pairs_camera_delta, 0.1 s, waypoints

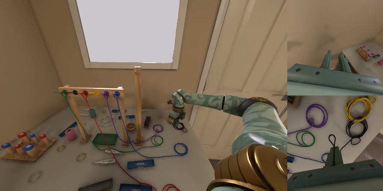R 214 198 641, 3 91 42, 80 -28 54, 3. L -666 263 -77, -72 14 68, 61 -33 72, 24. Base. Head -42 26. Camera 550, 0 -90 -44

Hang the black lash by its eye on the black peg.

R: position x=-110 y=-29 z=-125 rotation rx=+13.0 ry=+19.5 rz=-0.4 grip=-3 | L: position x=+0 y=+1 z=+1 rotation rx=+0.0 ry=+0.1 rz=-0.3 | base forward=+0 left=+0 turn_left=+0.0 | head pan=+0.8 tilt=+0.0
